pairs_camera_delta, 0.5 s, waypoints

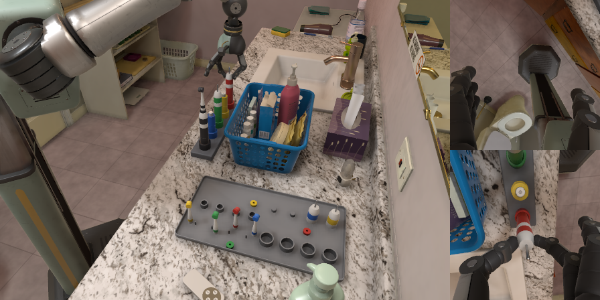R 17 -266 1115, -6 75 65, -94 -26 21, 16, tips 0 -17 143, 23 79 145, 0 17 145, -23 85 142. L -347 -449 1041, 0 77 64, 42 58 -70, 126, tips 0 76 145, 23 -74 147, 0 -74 147, -23 -74 147. Base. Camera 670, 0 -77 -64

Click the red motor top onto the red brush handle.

R: position x=-1 y=+3 z=+1 grip=+5 thumb thumb_x=+0 thumb_y=-3 thumb_z=+0 index index_x=+0 index_y=+2 index_z=-1 middle middle_x=+0 middle_y=+3 middle_z=+0 ring ring_x=+0 ring_y=+1 ring_z=+0 | L: position x=+0 y=+0 z=+0 rotation rx=+0.1 ry=+0.0 rz=+0.0 | base forward=+0 left=+0 turn_left=+0.0
